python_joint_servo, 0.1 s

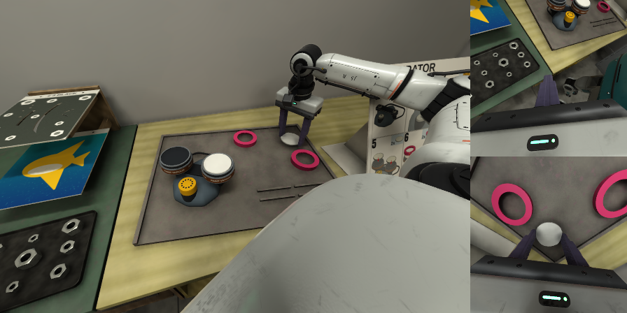R joints 87 92 -83 102 -97 95 97, 358 -559 28, 0 -14 -99, 100 3 0, 67. L joints 25 66 -5 138 102 -82 8, 337 164 107, 19 -62 -76, -78 -56 26, 0. Torso joints 337. Base. Head -44 43. Camera 130 -58 411, 53 -51 -68, -69 -72 0
right.servo_j([1.513, 1.608, -1.444, 1.772, -1.694, 1.657, 1.697])
right.gripper.move(0.067)
left.servo_j([0.433, 1.148, -0.093, 2.410, 1.784, -1.429, 0.137])
left.gripper.move(0.000)
torso.move(0.337)
base.move(0.000, 0.000, 0.000)
head.move(-0.768, 0.752)

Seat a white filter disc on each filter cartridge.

right.servo_j([1.542, 1.569, -1.395, 1.796, -1.677, 1.742, 1.750])
left.servo_j([0.431, 1.148, -0.092, 2.408, 1.784, -1.429, 0.135])
